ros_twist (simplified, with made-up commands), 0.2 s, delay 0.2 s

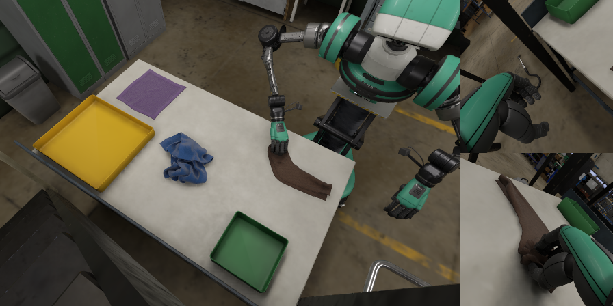R 450 -164 14, 19 18 -97, 68 69 26, 11, tips 16 39 121, 21 63 124, 4 66 124, -12 65 122, -28 67 109. L 480 295 150, -2 -1 -100, -100 0 2, 41, tips 15 -19 124, 21 -75 125, 4 -74 125, -13 -75 122, -28 -77 109. Base. Camera 1090 26 1044, -40 -30 -86, -62 79 1

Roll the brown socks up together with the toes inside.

right_twist: {linear: {x: 0.010, y: 0.011, z: 0.001}, angular: {x: 0.00, y: 0.00, z: 0.00}}
right_gripper: {position: 0.000}
right_thumb: {thumb_x: 0.000, thumb_y: 0.006, thumb_z: 0.001}
right_index: {index_x: 0.000, index_y: -0.010, index_z: 0.000}
right_middle: {middle_x: 0.000, middle_y: -0.010, middle_z: 0.000}
right_ring: {ring_x: 0.000, ring_y: -0.005, ring_z: 0.000}
right_little: {little_x: 0.000, little_y: -0.006, little_z: 0.000}
left_twist: {linear: {x: 0.000, y: 0.000, z: 0.000}, angular: {x: 0.00, y: 0.00, z: 0.00}}
left_gripper: {position: 0.040}
left_thumb: {thumb_x: 0.000, thumb_y: 0.000, thumb_z: 0.000}
left_index: {index_x: 0.000, index_y: 0.000, index_z: 0.000}
left_middle: {middle_x: 0.000, middle_y: 0.000, middle_z: 0.000}
left_ring: {ring_x: 0.000, ring_y: 0.000, ring_z: 0.000}
left_little: {little_x: 0.000, little_y: 0.000, little_z: 0.000}
cmd_vel: {linear: {x: 0.000, y: 0.000}, angular: {z: 0.00}}
